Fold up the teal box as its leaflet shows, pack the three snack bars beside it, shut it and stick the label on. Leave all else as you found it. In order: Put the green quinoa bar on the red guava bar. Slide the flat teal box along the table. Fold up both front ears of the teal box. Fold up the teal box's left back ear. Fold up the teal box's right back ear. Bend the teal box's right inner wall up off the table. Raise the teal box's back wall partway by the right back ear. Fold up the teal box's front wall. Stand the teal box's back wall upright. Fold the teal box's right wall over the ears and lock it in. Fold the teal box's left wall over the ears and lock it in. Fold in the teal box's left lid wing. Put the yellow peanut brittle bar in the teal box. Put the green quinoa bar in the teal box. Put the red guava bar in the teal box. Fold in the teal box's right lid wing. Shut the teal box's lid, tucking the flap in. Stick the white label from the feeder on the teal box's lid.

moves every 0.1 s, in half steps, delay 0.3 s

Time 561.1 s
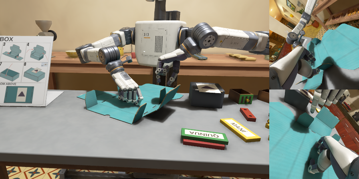C519 R496574422499600500574501433028t515517607i516576607m506543574r490541566l479539559e432532504 L530549426479597491587514452016t515475625i516432626m506457574r490460566l479461560e636513443

Rt506496501
Ri498508504
R499530501503502503500 L499512499
R499530501504500504500 L499528501501498499500
R500532503507498507500 L500540503501496499500
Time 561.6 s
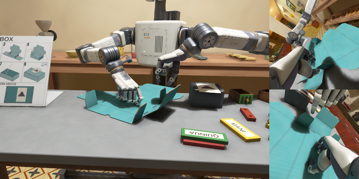C519 R496574422499600500574501433029t516516607i516577607m506543574r490541566l479539559e432532504 L530550426479597491587514452016t515475625i516432626m506457574r490460566l479461560e635513443

R500534503509498505500 L499544504500494500500e510502507
R499534504509498505500t503497500i498508504 L497536503
Ri498509504 L499520499500498500500
hold
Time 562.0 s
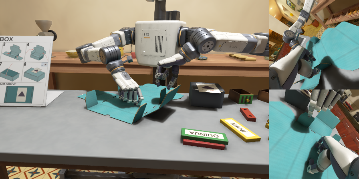C519 R496574422497600501575503434030t518515607i516577607m506543574r490541566l479539559e433531503 L530555427480598491587513453016t515475625i516432626m506457574r490460566l479461560e636514443

Rt500498500 L498502496
Ri498509505
Rt499499500i498510505 Lt500493500i500506500
Rt498499499
Lt500493500i500506500
Rt497499499 Lt500495500i500506500
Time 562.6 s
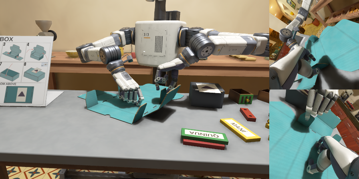C519 R496574422497600502575504434030t519515607i516577606m506543574r490541566l479539559e434531503 L530558427480598490588513455016t515475625i516432626m506457574r490460566l479461560e636514443

Lt500495500i500506500
Rt498500499 Lt500495500i501507500
Rt498500499i497510506 Lt500495500i501507500
Lt500494500i501507500
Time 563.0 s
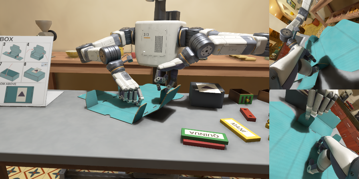C519 R496574422497600502575504434031t518515607i516578606m506543574r490541566l479539559e433531503 L530558427480598490588513455005t515468625i516438626m506457574r490460566l479461560e636514443

Lt500494500
Lt500498499
Rt501500500 Lt500492497i501509497m500500499r500500499l500500499
Lt501486494i502516494m500500497r500500497l500500497
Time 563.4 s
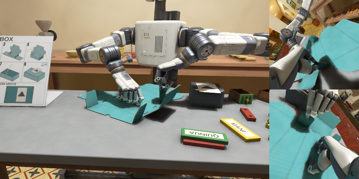C519 R496574422497600502575503434030t515516607i516578606m506543574r490541566l479539559e433531503 L530558427480598490588513455000t515462625i516446626m506457574r490460566l479461560e636514443

Ri498509506 Lt502482493i504519492l501500497
Li503518492m500500497r500500497
Lm500500497r500500497l501499497
Lm500500497
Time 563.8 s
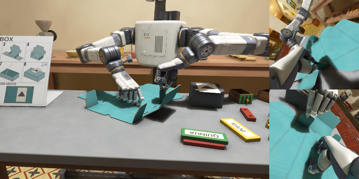C519 R496574422498600502575503434030t516516607i516578606m506543574r490541566l479539559e433531503 L530558427480598490588513455000t515461625i516448626m506457573r490460565l479461559e636514443

L500504497m500500497r500500497
Lm500500497r500500497l500500498
hold
Lm500500497r500499497l500500498
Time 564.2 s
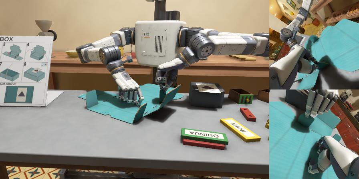C519 R496574422498600502575503434030t516516607i516578606m506543574r490541566l479539559e433531503 L530558427480598490588513455000t516461624i520449626m506457569r490460561l479460555e636514443

L496500490
L485496475
Ri498508506 L478494462t501482493m500499498r499499499l500499499
L473498455
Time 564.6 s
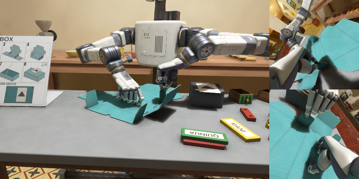C519 R496574422498600502575503434030t516516607i516578606m506543574r490541566l479539559e433531503 L530558427480598490588513455000t516460624i520449626m506456565r490459558l479460553e636514443

L471506453
Ri498507506 L471512455i499518492m500499499r500499499l500499499
Ri498507506 L469520457500500500500
Ri498506506 L471532458504500498500
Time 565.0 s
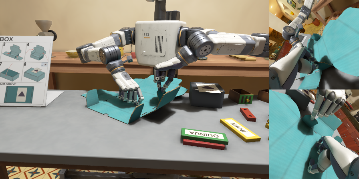C519 R496574422497600502575503434030t516516607i516579607m506543574r490541566l479539559e433531503 L526557421481598491588513455000t517461624i521449626m506456563r490458557l478459551e632514440

L476538464506500497500t503484494
L482538472507500496500t503484494r500499500
L495530487504500498500
L510514504499498501500
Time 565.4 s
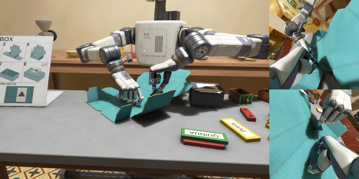C519 R496574422497600501575503434030t516516607i516579608m506543574r490541566l479539559e433531503 L521558415481598492588514455000t513459624i519447626m506455562r490458556l478458551e625516436

Ri499505505 L525498521494498503500e543488522
Ri498506505 L532488536e547486526
L529484536499500501500e537486522
Ri497509506 L516490521
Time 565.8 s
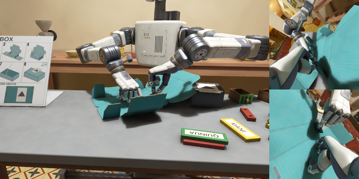C519 R496574422498600502575503434030t516516607i516578607m506543574r490541566l479539559e433531503 L521559415481598492588513455000t508458623i519448626m506455562r490457556l478458551e623517436

Lt504484494i501517493
Ri497511506
hold
Ri497512506
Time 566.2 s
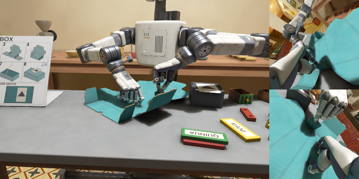C519 R496574422498600502576503435028t516516607i516575607m506543574r490541566l479539559e433531503 L526557420481598490588513455000t511460624i519449625m506455562r490457556l478458551e631514439

Ri497512506
Ri497513506
Lt504482493
Ri497514505
hold
Ri497514505
R494530500 L503500500500502500500
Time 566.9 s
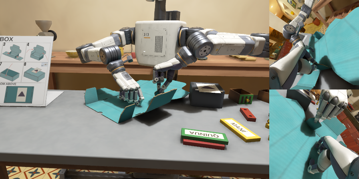C519 R496574422498600502576503435028t516516607i516576607m506543574r490541566l479539559e433531503 L525557420480598490588513455000t510461624i517450625m506455562r490457556l478458551e631514439

R494526500 L506500503500504500500
R496524502 L509502503501504501500t503481493
R496520502 L507502504501504501500
R496520502i498509505 L507502507500504500500
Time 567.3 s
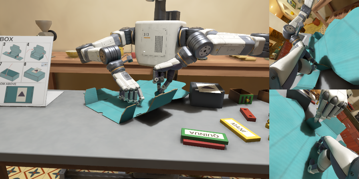C519 R496574422497600502576503435030t516516607i516579606m506543574r490541566l479539559e433531503 L526557420480598490588513454000t509461624i517450625m506455562r490457556l478458551e631514440

R497520500i498508505 L506502511
R494520500i498506505 L506504517t503482493
L505504521
Ri499503504 L503506523
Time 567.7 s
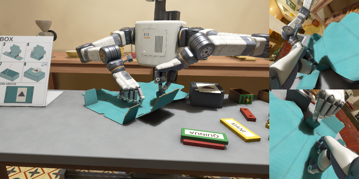C519 R496574422497600502576504435032t516516607i515582608m506543574r490541566l479539559e433531503 L527558422479597491587514452000t509461624i517450625m506455562r490457556l478458551e632515440

Ri499502503 L503506520
Ri499501503 L503506514
Ri499501503 Lt502482493
Ri499501503
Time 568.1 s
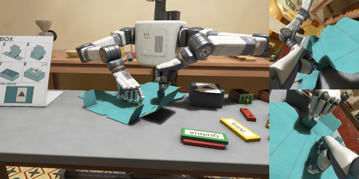C519 R496573422497600502576504435032t516516607i515582609m506543574r490541566l479539559e433531503 L528558426479597490587514452000t509461624i517450625m506455562r490457556l478458551e634515442

Ri499501502
Ri499500502
Lt501483493
L501504499501500499500
Ri500500502
Ri500499502
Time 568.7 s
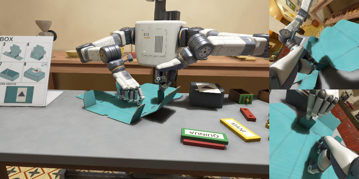C519 R496573422497600502576504435031t516516607i515580608m506543574r490541566l479539559e433531503 L528558427479597491587514452000t509460624i517449625m506455562r490457556l478458551e635515442

hold
L499502499
Ri499500503
hold
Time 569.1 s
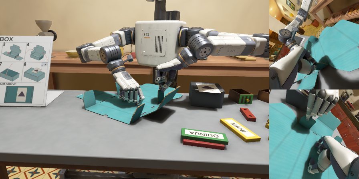C519 R496574422497600503576504435030t516516607i516579607m506543574r490541566l479539559e434531503 L528559427479597491587514453000t509460624i517449625m506455562r490457556l478458551e635515442

R496524502503500503500
R496532502501500501500 Lt501484494i503516493
R494536503501500501500 L498500496i503515494
R494540503501500501500 L497498494t501485495
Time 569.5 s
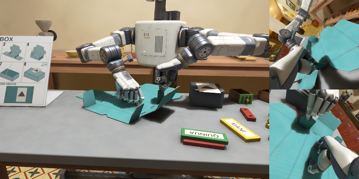C519 R496574422497600503576504435029t516516607i516577607m506543574r490541566l479539559e434531503 L528559427480597491587514453000t509461624i517449625m506455562r490457556l478458551e635515442

Ri499503504 L493494490500502500500i502515494
L488488486500504500500i501515494
Ri499504504 L485486481
L485488478
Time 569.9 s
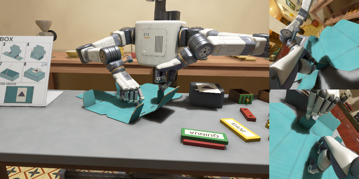C519 R497574422498600501576502435028t516516607i516576607m506543574r490541566l479539559e433532503 L528558427480597491587514453000t509460623i519448626m506455562r490457556l478458551e635515442

L484492476t500485494i499513495
L484494474
Ri498505505 L485498472
L484502471t500483494i502513495
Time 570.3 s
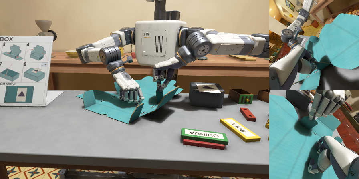C519 R496574422498600500576502435028t516516607i516576607m506543574r490541566l479539559e433532504 L526557425480598491586514451000t511461624i521449626m506455562r490457556l478458551e632515440

Rt500498501 L484506471
Ri498505505 L482508472
L487510476
Ri498506505 L494510483500500500500
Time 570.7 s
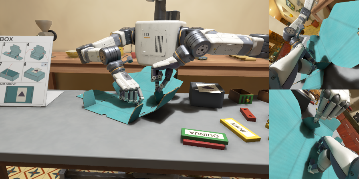C519 R496574422498600500575501434028t516517607i516577607m506543574r490541566l479539559e433532504 L523556420480598492586514451000t510462624i517451625m506455562r490457556l478458551e627515437

hold
Rt499497501
hold
hold
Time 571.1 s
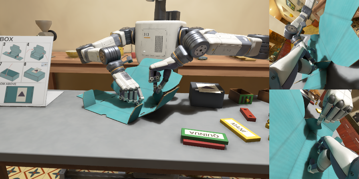C519 R496574422499600500575501434028t516517607i516577607m506543574r490541566l479539559e433532504 L521556418480598492586514451000t511463625i518451625m506455562r490457556l478458551e625516436

Ri498506505
hold
Rt499496500i498507505
hold
Rt499495500
L493512487500502500500
L485516478500504500500e486498492
L479524469501506499500
Ri498508505 L478530465503506497500
Rt499494500 L481534468506504497500
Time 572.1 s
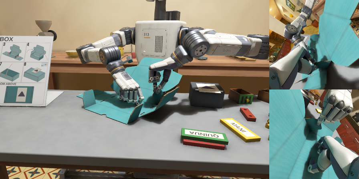C519 R496574422499600500575501434028t516517607i516577607m506543574r490541566l479539559e433532504 L521556418480598492586514451000t511463625i518451625m506455562r490457556l478458551e625516436

L487534473506502497500
L494526483
L504512498499500499500
Rt499494500 L514498511496500502500
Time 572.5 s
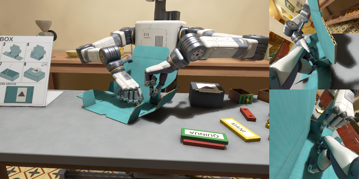C519 R496574422499600500575501434028t516517607i516577607m506543574r490541566l479539559e433532504 L517559413481598495584514448000t511463625i518451625m506455562r490457556l478458551e619516433

L523490522494500503500
Ri498509504 L529490528494500503500
L530492532
Rt500496499 L525496529
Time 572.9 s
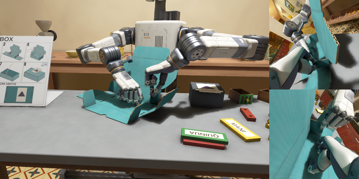C519 R496574422499600500575501434030t516516607i516578608m506543574r490541566l479539559e433532504 L518558415480598494584514448000t510462625i518451625m506455562r490457556l478458551e619516433

Rt500497499 L515498517
hold
Rt501498499
Ri499507504
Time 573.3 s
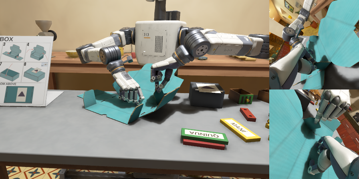C519 R496574422498600500575501434032t515514607i516579607m506543574r490541566l479539559e433532504 L524556421480598492585513448000t508462624i517450625m506455562r490457556l478458551e627515437

Rt501499499
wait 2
Rt501499499i499506505 L498500496t501490497i501507498
Lt500498500i500501500
Rt501499499i499505505 L498498496t500502500i500498501
L500492494t500503500i499496501
Rt502500499 L495468487500498500500t501507499i499491500m500501502r500501501l500501501
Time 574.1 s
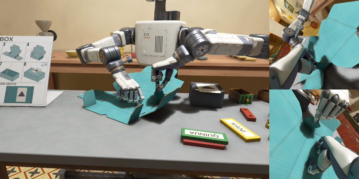C519 R496574422498600500576501435032t515515607i516579607m506543574r490541566l479539559e433532504 L524556422479598492584513448000t508462624i517450625m506455562r490457556l478458551e628515438

Ri499504505 L487450473500498497500t504515499i498480500m500501505r500500503e481478488
L468464444496496493500t505510500i499485500m500500505r500502506l500501504e456476474
L450492416493494490500m500503505r500501503l501503505e431484465
Ri499503505 L440510398493492487500t503500500m500502505r500503504l501501506e408492460
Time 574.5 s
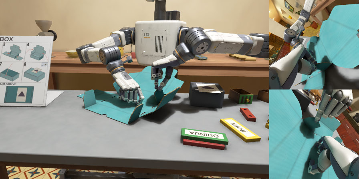C519 R496574422499600500576501435031t515515607i516580607m506543574r490541566l479539559e433532504 L524553421479597492585514448000t509466624i517446626m506455563r490457556l478458551e628514438

L439512395493492487500m500501504r500502504e406492465
L440514398491492489500i499500499l500499503e402490470
L441516400490492490500m500500502l500500502e399492476
Rt501500499i499503505 L448524415490494490500m500500502r500499501e410498484
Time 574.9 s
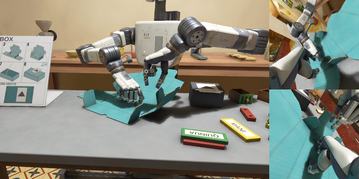C519 R496574422499600500576500435030t516516607i516579607m506543574r490541566l479539559e433533504 L515548407485598487587506451016t514476624i516431626m506458569r490459561l479461556e615511431

L462534433493496493500r500499501e433502492
L479548461496496496500m500499501
Ri499502505 L492554482m500499501r500500501
Rt500499499 L498540493
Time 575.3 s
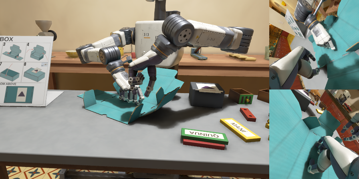C519 R496574422499600500576500435030t516516607i516579607m506543574r490541566l479539559e433532504 L503551387494598480590496456016t515475624i515431625m506458573r490460565l478461559e592510426

L500518494
hold
Rt500498499
hold
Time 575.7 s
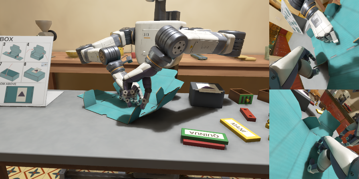C519 R496574422499600499576500435029t517517607i516578607m506543574r490541566l479539559e433533504 L502558384496598479590495457016t515475624i515431625m506457574r490460566l478461559e590512426

Rt500498500
hold
L497508494
Rt499498500
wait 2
Lt500496500i500504500
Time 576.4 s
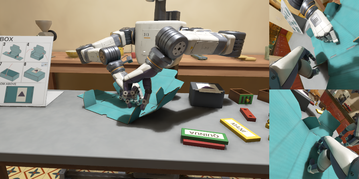C519 R497574422499600500575500434029t516516607i516578607m506543574r490541566l479539559e433532504 L502559384496598479590495457016t515475624i515431625m506457574r490460566l478461559e590513426

hold
Lt500496500i500504500
Lt500497500i500504500
Rt499498500 Lt500497500i500504500
Lt500497500i500504500
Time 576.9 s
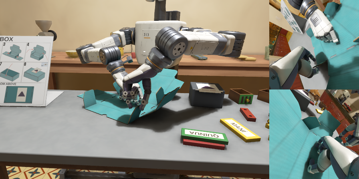C519 R497574422499600500575500434029t516516607i516578607m506543574r490541566l479539559e433532504 L502559384496598479590495457012t515472624i515434625m506457574r490460566l478461559e590513426

Lt500497500i500505500
Ri499504505 Lt500497500i500505500
Lt500496500i501505500
Lt500496500i501505500
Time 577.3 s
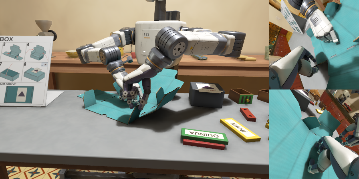C519 R497574422499600500575500434029t516516607i516578607m506543574r490541566l479539559e433532504 L502559384496598479590495457006t515468624i515439625m506457574r490460566l478461559e590513426

Lt500496500i501505500
Lt500496500i500505500
Lt500496500i500505500
Rt498498500 Lt500499500i500502500
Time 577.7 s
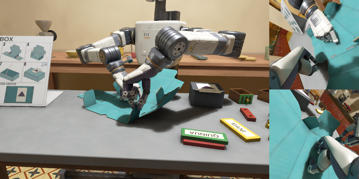C519 R497574422499600500575500434029t516516607i516578607m506543574r490541566l479539559e433532504 L502559384496598479590495457000t515465624i516444626m506457574r490460566l478461559e590513426

Lt501493498i502508497m500500499r500500499l501500499
Ri499505505 Lt501486495i502513495m500500497r500500497l501500497
Lt502483493i503516492
Lm500500497r500500497
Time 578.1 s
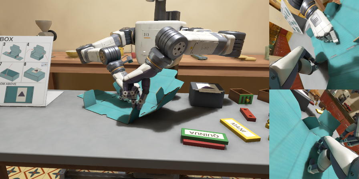C519 R497574422499600500575500434029t516516607i516578607m506543574r490541566l479539559e433532504 L502559384495598479590495457000t515463625i517448626m506457574r490460566l479461559e590513426

Lt502483494i503517493m500500497r500500497l500500498
Lm500500497l501500498
Lm500500497r500500497l501499498
L500506494m500500497r500500497l500499498
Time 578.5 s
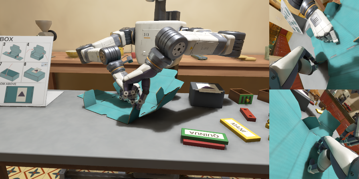C519 R497574422499600500575500434029t516516607i516578607m506543574r490541566l479539559e433532504 L501559384495598479590495457000t515461624i517448625m506456570r490460563l479461557e590513426

hold
Rt498497500 Lm500500497r500499497l500500498
hold
Lm500499498l500499498
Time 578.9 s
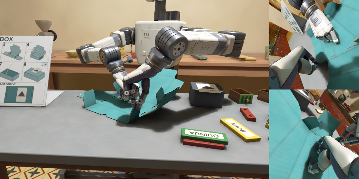C519 R497574422499600500575500434029t516516607i516578607m506543574r490541566l479539559e433532504 L501559383495598479590495457000t516462624i518448626m506456566r491460559l479460553e590513426

hold
Lm500499498r499499499
L502504504499504501500
L506498520493510504500t502485494i501516493r499498499
L514494532490512507500i501515493
L521496536492512509500
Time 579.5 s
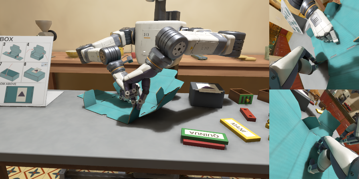C519 R497574422499600500575501434029t516516607i516578607m506543574r490541566l479539559e433532504 L502559384495598479590495457000t515462624i518448626m506455563r490459556l478459551e590513426

Ri499507504 L522504538495512511500t500486495i497515493
L522508538493510513500i503515494
Rt500498499i498508504 L522514538495510511500
Rt501498499 L522524538495510511500e556512517
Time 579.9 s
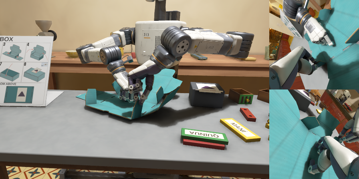C519 R497574422499600500576501435030t514515607i517577607m506543574r490541566l479539559e433532504 L505557391486595472586498450000t515460623i516448626m506455562r490457556l478459551e601514427

R490542499t501498500 L521532533496510513500t503489496i502517493e550514517
L521540531496510513500
Rt502498500 L516540521497508509500
Ri497508505
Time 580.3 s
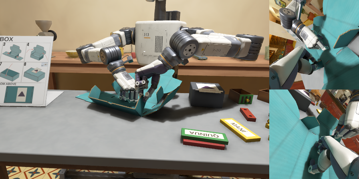C519 R497574422499600500576501435029t514516607i517577607m506543574r490541566l479539559e433532504 L508558398477592468584502445000t516459623i518447626m506455562r490457556l478459551e610516430

hold
L497516494504502498500
Rt503498500 Lt500491497i500517493
hold
